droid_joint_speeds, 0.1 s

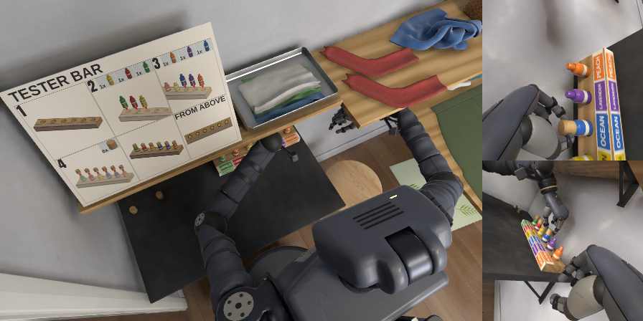R joints 1 52 6 81 118 -74 -73, 469 -386 73, 16 50 -85, 52 69 50, 10, tips 15 29 124, 15 65 125, 6 43 74, -10 40 66, -21 39 60. L joints 50 -1 -63 83 18 -72 2, 574 -126 82, 36 22 -91, -54 84 -1, 8, tips 14 -30 124, 19 -61 126, 7 -45 63, -10 -43 56, -22 -42 51. Torso joints 671. Base. Camera 98 219 1085, 38 -20 -90, -47 -88 0

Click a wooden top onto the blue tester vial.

[0.01, 0.00, -0.01, -0.01, 0.00, 0.00, 0.00, 0.89, 0.000, 0.000, 0.000, 0.000, 0.000, 0.000, 0.000, 0.000, 0.000, 0.000, 0.000, 0.000, 0.000, 0.000, 0.000, -0.02, 0.00, -0.01, -0.04, -0.01, 0.04, -0.01, 1.00, 0.000, 0.000, 0.000, 0.000, 0.000, 0.000, 0.000, 0.000, 0.000, 0.000, 0.000, 0.000, 0.000, 0.000, 0.000, 0.000, 0.000, 0.000, 0.00]
